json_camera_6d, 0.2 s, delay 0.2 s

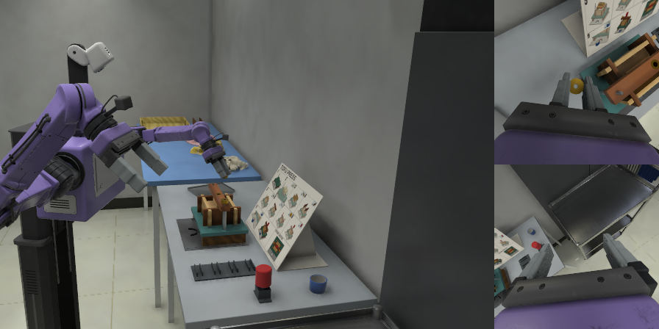R -199 23 919, 71 70 6, -21 30 -93, 94. L -93 40 1908, 50 86 -5, -48 23 -85, 26. Base. Camera 1526, 3 -96 -27
{"right": {"position": [-0.199, 0.023, 0.919], "rotation": [0.672, -0.646, -0.363, -0.215, 0.300, -0.930], "gripper": 0.094}, "left": {"position": [-0.093, 0.040, 1.908], "rotation": [0.719, -0.451, -0.528, -0.478, 0.231, -0.848], "gripper": 0.026}, "base": [0.000, 0.000, 0.000]}

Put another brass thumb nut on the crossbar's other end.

{"right": {"position": [-0.199, 0.023, 0.919], "rotation": [0.671, -0.646, -0.364, -0.215, 0.300, -0.929], "gripper": 0.094}, "left": {"position": [-0.135, 0.042, 1.827], "rotation": [0.591, -0.405, -0.698, -0.701, 0.171, -0.693], "gripper": 0.015}, "base": [0.000, 0.000, 0.000]}
